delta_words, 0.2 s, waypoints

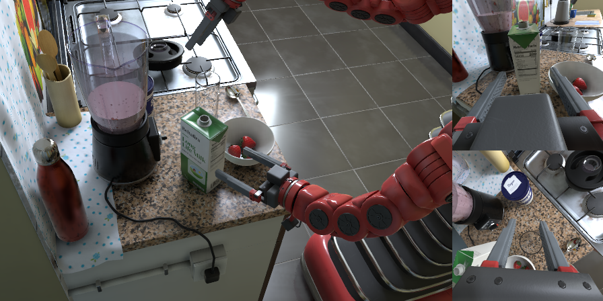R -29 611 900, -50 86 -3, 45 29 85, 42. L 72 712 607, -72 21 66, 67 0 74, 80. Camera 846, 5 74 67, 100 -7 0

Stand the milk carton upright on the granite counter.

done
